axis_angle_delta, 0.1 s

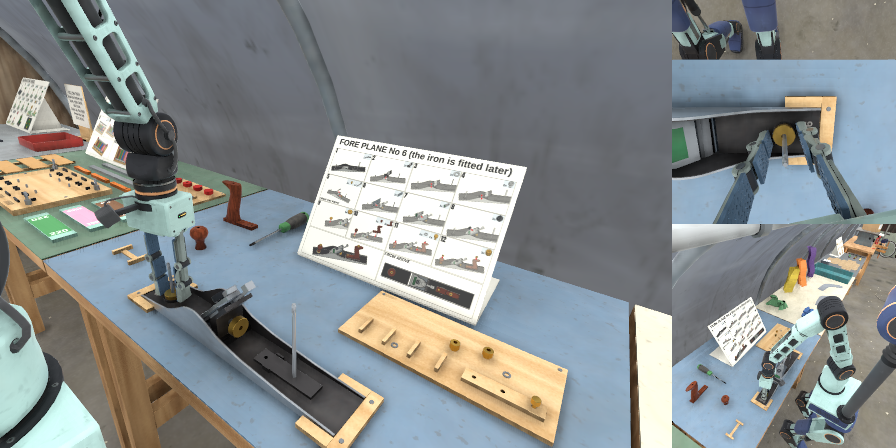R 327 191 33, 0 1 -100, -26 97 1, 38. Base. Camera 43 -379 423, 74 53 -41, 59 -80 4

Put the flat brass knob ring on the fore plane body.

position: 0.0 0.0 0.0; gripper: 3.8
